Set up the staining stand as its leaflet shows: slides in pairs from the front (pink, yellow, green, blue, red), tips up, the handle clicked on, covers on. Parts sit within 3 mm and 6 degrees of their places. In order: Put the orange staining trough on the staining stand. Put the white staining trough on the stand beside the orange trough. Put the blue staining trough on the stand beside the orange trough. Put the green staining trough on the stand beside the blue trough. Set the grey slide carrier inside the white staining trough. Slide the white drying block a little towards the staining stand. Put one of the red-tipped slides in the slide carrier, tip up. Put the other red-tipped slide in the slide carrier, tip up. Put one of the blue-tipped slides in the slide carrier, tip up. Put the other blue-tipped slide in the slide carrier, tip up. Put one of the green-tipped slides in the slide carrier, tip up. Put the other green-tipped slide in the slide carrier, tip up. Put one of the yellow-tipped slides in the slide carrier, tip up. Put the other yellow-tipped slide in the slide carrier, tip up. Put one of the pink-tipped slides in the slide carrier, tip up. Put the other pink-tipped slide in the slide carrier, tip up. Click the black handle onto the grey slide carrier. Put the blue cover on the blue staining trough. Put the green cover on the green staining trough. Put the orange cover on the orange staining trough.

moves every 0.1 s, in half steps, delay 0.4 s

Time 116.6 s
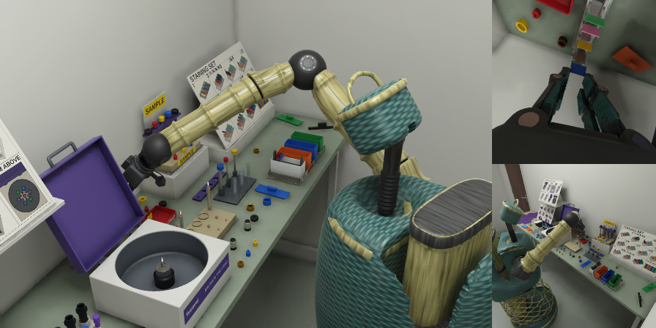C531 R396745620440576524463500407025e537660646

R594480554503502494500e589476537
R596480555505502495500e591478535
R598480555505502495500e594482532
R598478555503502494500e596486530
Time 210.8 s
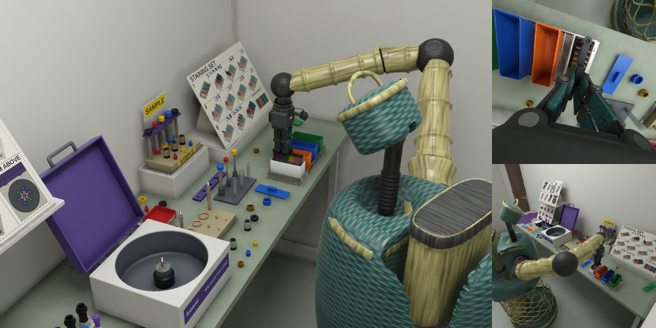C531 R523752697500600500455500411011e638667681

R500506500
R502498500500498502500
R504492501
R502492500500498500500
hold
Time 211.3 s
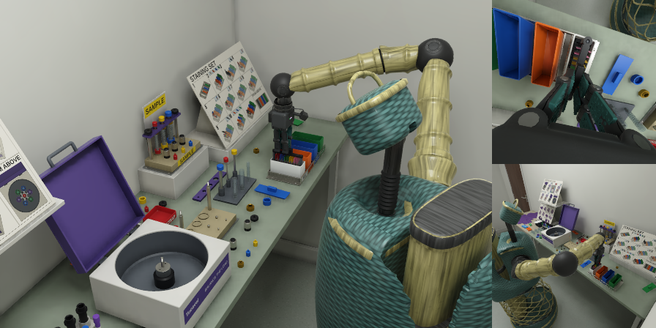C531 R523752697500600500455500411011e638666681

hold
hold
hold
hold
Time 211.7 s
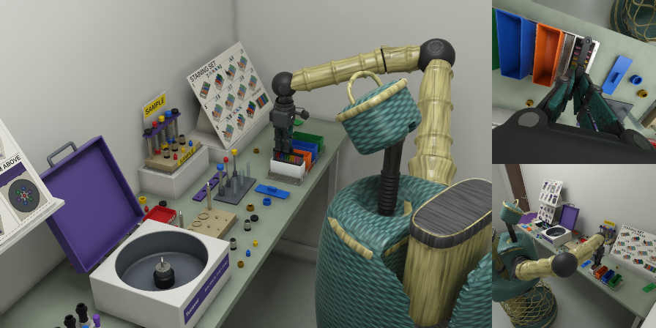C531 R523751698499600500457499410011e639666681

R498502498
R498504498
hold
hold
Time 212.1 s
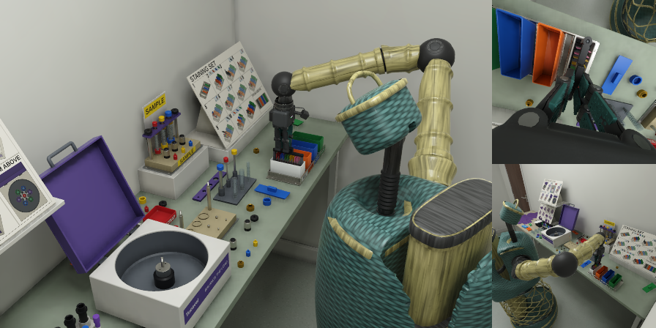C531 R523751698499600500457499410011e639666681

hold
R500500498
R500502500498500500513
R500502500
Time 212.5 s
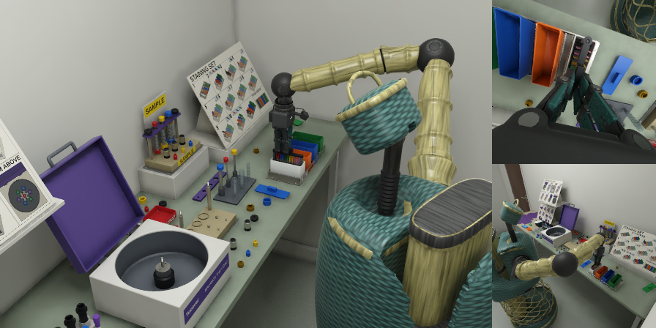C531 R523752698499600500457499410011e639666681

hold
hold
hold
hold
hold
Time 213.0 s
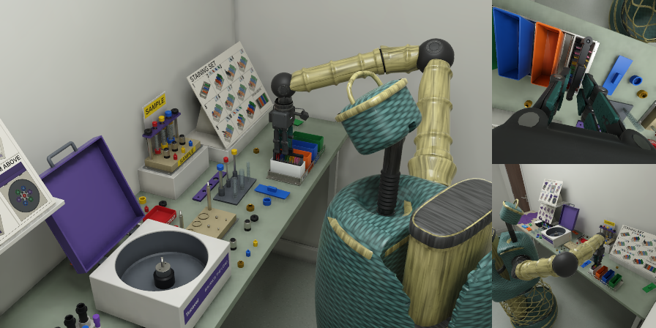C531 R523752698499600499457499410024e639667681

hold
R498498498
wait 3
R497470493e505494495
R493442482502500500503e504484489
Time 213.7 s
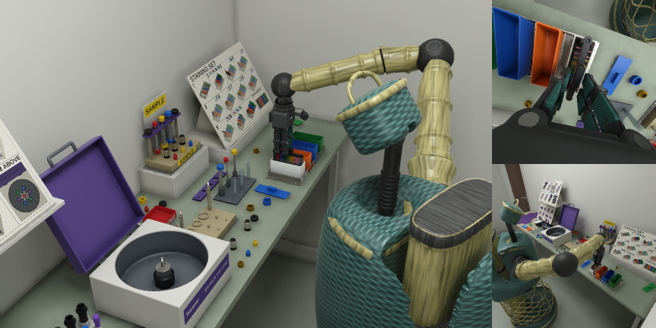C531 R523752697499600499457499410024e639667681

R483454452502502500500
R472486423500504500504
R466514410500504498500e460472486
R468528413500504498500e455478492
R471540425500504500500e456486496
